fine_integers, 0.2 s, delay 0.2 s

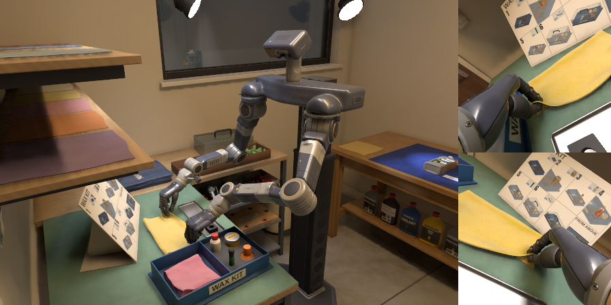R 539 -224 827, 24 13 -96, 97 1 24, 0, tips 16 39 126, 24 50 126, 9 52 127, -10 43 56, -22 42 51. L 540 20 827, 24 -9 -97, -97 7 -24, 0, tips 15 -37 125, 25 -49 125, 8 -49 126, -10 -43 56, -22 -42 51. Base. Camera 955 988 1576, -49 -80 -35, -85 53 -3
53941,-22439,82660,21228,21703,4063,0,1557,3925,12604,2439,5027,12573,898,5168,12747,-1028,4307,5607,-2180,4160,5060,53973,1980,82692,-20448,22078,-3490,0,1523,-3675,12513,2509,-4895,12533,780,-4919,12626,-1012,-4255,5604,-2176,-4187,5101,0,0,0

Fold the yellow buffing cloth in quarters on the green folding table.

54857,-22427,84433,21348,21806,3858,0,1661,5939,11868,2176,4261,12293,587,4105,12203,-1058,4338,5605,-2134,4142,5066,54973,1967,84455,-20568,22179,-3361,0,1611,-5567,11823,2107,-4024,12174,567,-4115,12133,-1011,-4264,5580,-2099,-4110,5182,-2,11,2
